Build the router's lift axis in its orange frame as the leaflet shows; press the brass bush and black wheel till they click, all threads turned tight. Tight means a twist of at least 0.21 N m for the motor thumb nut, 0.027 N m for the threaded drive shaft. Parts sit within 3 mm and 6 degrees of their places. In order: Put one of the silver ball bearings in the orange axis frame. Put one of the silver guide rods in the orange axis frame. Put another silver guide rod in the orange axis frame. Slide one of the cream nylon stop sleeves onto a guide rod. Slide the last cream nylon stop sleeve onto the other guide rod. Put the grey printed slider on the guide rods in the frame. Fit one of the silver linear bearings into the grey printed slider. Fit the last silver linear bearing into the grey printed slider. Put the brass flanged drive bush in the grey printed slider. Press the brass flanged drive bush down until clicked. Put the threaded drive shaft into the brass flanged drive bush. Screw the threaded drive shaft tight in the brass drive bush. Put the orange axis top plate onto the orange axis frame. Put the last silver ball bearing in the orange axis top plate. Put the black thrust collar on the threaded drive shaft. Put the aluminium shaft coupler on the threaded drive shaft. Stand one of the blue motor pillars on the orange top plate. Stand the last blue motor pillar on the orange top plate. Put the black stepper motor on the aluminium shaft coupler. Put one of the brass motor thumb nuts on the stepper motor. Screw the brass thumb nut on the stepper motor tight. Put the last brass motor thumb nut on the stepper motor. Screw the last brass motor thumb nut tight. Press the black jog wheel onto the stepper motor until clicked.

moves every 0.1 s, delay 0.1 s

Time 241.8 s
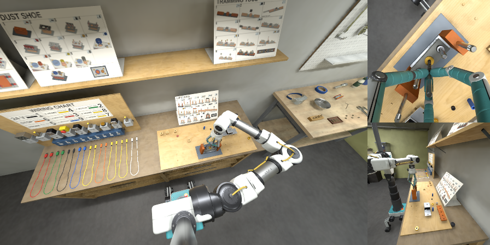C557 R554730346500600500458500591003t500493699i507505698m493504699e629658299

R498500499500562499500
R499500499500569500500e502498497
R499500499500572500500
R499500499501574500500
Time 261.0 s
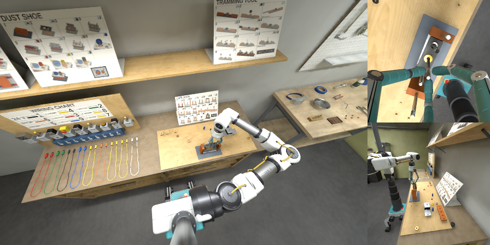C557 R554724347500600500518500402013t500487700i511507699m489506699e628660300

R499499498500428500500
R499499498500428501500
R499499498500428501500e503498495
R499498499500428501500
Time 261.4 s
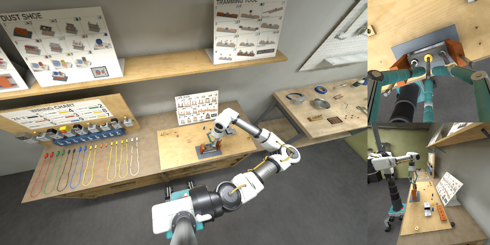C557 R554724347500600500585500448013t500487700i511507699m489506699e628660300

R499498499500428500500
R499499499500428500500
R499499499500428500500
R499499499500429500500
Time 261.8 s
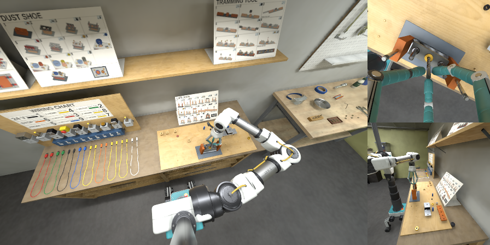C557 R554724347500600500596500528013t500487700i511507699m489506699e628659300

R499499499500429500500
R499499498500428500500e503497496
R498498499500428501500
R499498499500428501500
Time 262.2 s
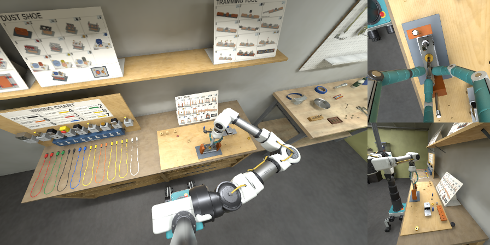C557 R554724347500600500544500590013t500487700i511507699m489506699e628660300

R499499499500428500500
R499499498500428500500
R499499498500432500500
R499498498500451500500
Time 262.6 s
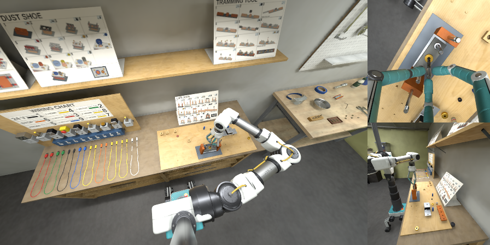C557 R554724347500600500463500593013t500487700i511507699m489506699e628659300

R499499499
hold
hold
hold
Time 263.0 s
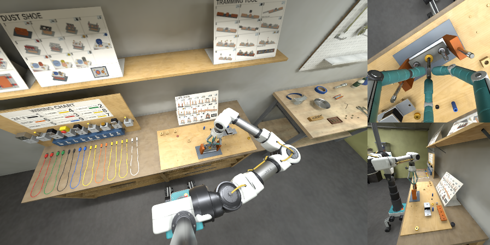C557 R554724347500600500435500576013t500487700i511507699m489506699e628660300

hold
R499499498500502500500t500505500i496498500m504498500
R499499498500506500500t500505498i495497498m505497498
R499499498500524500500t500502500i499499500m501499500
R499499499500544500500t500501500i499499500m501500500
R499499499500560500500t500506499i494497498m507497498e503496496
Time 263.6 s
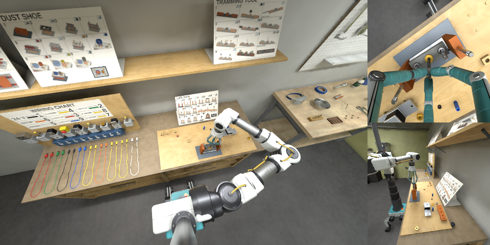C557 R554724347500600500442500581006t500491699i508505699m491505699e628660300

R499499499500567499500t500510496i488494495m512493495
R499499499500570499500t500510496i487493494m513492494
R499499498500572500500i487493495
R499499498501572500500t500508497
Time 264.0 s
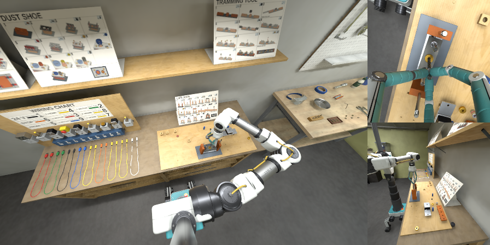C557 R554724347500600499511501599003t500493698i508504699m493505699e628659300

R499499498501572500500i486495495
R499499499500572500500m511491495
R499499499500572500500
R499499499500572500500
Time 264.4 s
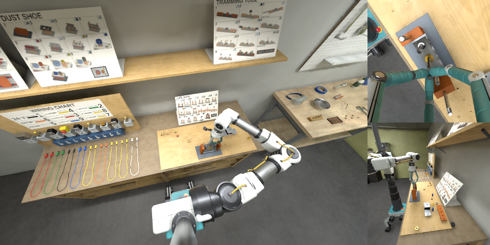C557 R553725347500600500581500559003t500493698i508503699m493505699e628659300

R499499498500572499500e503498497
R499499498500572499500
R499499499500572500500
R499499499500572500500
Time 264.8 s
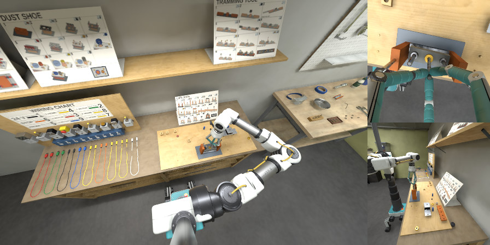C557 R554725347500600500598500479003t500493698i508503699m493505699e628659300

R499499499500572500500i486496495
R499499498500571499500
R499499499500571499500
R499499499500572499500e503497497
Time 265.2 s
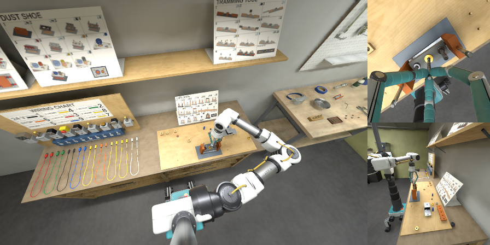C557 R553725347500600500550500414003t500493698i508504699m493505699e628659300

R499499499500572500500
R499499498501572500500
R499499498500572500500i485497494
R499499498500572499500
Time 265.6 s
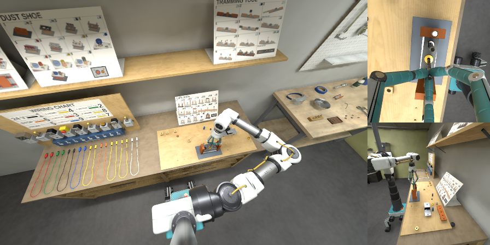C557 R554725347500600500470500405003t500493698i508504699m493505699e628659300

R499499499500572500500
R498499499500572500500
R499499499500572500500
R499499499500572500500
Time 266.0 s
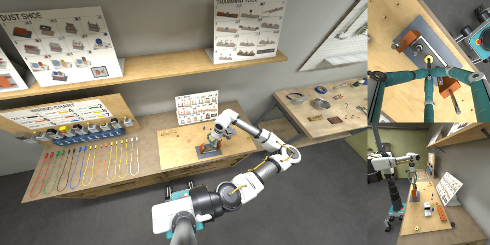C557 R554726347500600500409500458003t500493698i507504698m493505699e628659300

R499499499500568499500e503497497
R499499498500549500500
hold
hold
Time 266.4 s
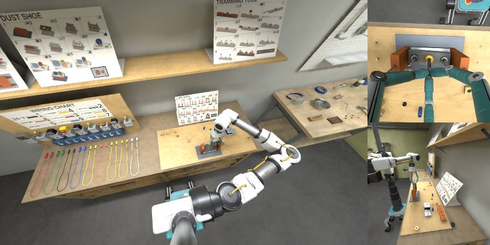C557 R554726347500600500405500533003t500493698i507504698m493505699e628659300

hold
hold
hold
R498498499500498499500t500504499i493498498m506495498
R499498499500494499500t500501500i500500501m501500500
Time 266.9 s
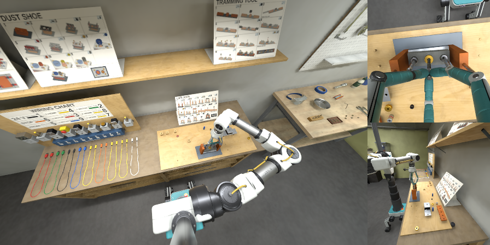C557 R554726347500600500408500540003t500493698i507504698m493505699e628659300

R498498499500476500500t500499500i501501500m499500500
R499498499500456500500t500499499i501501499m499501499
R499498498500440500500t500498499i501501499m498501499
R499498499500433500500m499501500
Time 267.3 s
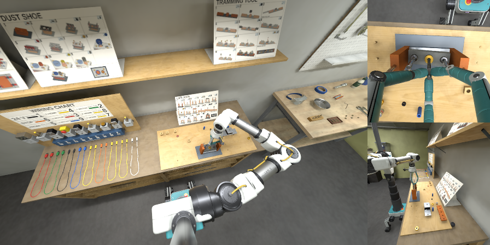C557 R553726347500600500402500518007t500491699i509505699m491505699e628659300

R499499499500430500500t500499500
R499499499500429500500t500498501i501500501
R499499498500428500500t500497501i501501501m499500500
R499499498500428500500i502501501e503497496
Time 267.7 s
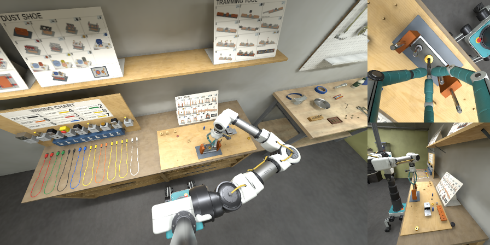C557 R553726347500600500418500443010t500490698i510506699m490506699e628660300

R499499498500428500500
R499498499500428500500
R499499499500428500500
R499499499500428500500
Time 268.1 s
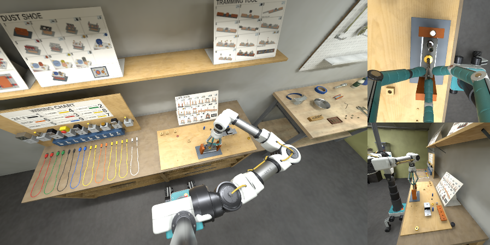C557 R554726347500600500487500401013t500487699i511507700m489506699e628659300

R499499499500428500500
R499498498500428501500
R499498498500428501500
R499499498500429500500
